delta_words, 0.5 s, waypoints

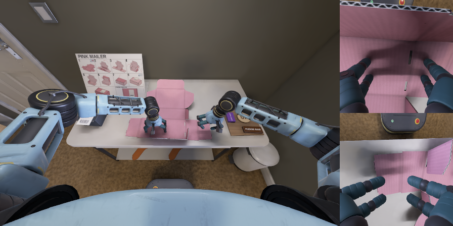R 202 564 302, -18 98 1, -98 -18 4, 34, tips 19 -25 109, 19 25 111, -19 26 111, -19 -26 111. L -85 622 319, 1 100 1, -100 1 -1, 99, tips 18 59 130, 19 -56 131, -19 -56 131, -19 59 131. Base. Head 0 55. Camera 637, 0 82 57, 100 0 0

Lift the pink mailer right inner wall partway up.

R right 36 down 51 tipleft 10 open 2t500499501i500501501m500501500r500499500 L down 8 near 1 tipaway 0 close 3t500497501i500501501m500500500r500497501 B500500500 E499500
